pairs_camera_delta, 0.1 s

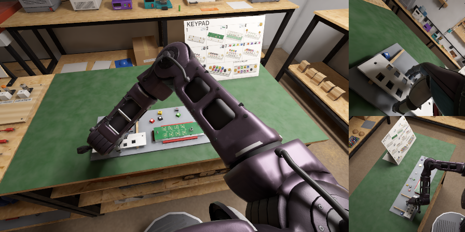R -211 99 598, 1 62 78, -16 -77 61, 67, tips 13 0 104, 20 79 106, 5 79 106, -8 34 55, -18 33 50. Base. Head -24 52. Camera 556, 0 -62 -78

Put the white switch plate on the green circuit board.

position x=+0 y=+0 z=+1 grip=-2 thumb thumb_x=+0 thumb_y=+3 thumb_z=+1 index index_x=+0 index_y=-2 index_z=+0 middle middle_x=+0 middle_y=-2 middle_z=+0 ring ring_x=+0 ring_y=+0 ring_z=-1 little little_x=+0 little_y=+0 little_z=+0 | base forward=+0 left=+0 turn_left=+0.0 | head pan=+0.1 tilt=+0.0
